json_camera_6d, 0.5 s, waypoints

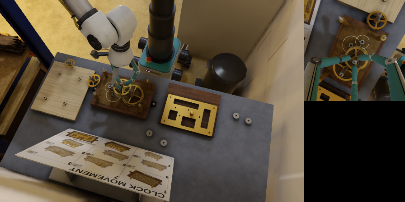R -117 -66 897, -9 52 85, 37 -78 51, 24, tips 0 -18 199, 16 9 199, -16 9 199. Base. Camera 872, 0 -38 -93
{"arm": {"position": [-0.117, -0.066, 0.897], "rotation": [-0.926, -0.360, 0.116, 0.366, -0.777, 0.512], "gripper": 0.024, "thumb": [0.000, -0.018, 0.199], "index": [0.016, 0.009, 0.199], "middle": [-0.016, 0.009, 0.199]}, "base": [0.000, 0.000, 0.000]}

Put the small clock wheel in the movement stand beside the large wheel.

{"arm": {"position": [-0.117, -0.089, 0.840], "rotation": [-0.926, -0.361, 0.116, 0.367, -0.777, 0.512], "gripper": 0.024, "thumb": [0.000, -0.018, 0.200], "index": [0.016, 0.010, 0.199], "middle": [-0.016, 0.010, 0.199]}, "base": [0.000, 0.000, 0.000]}
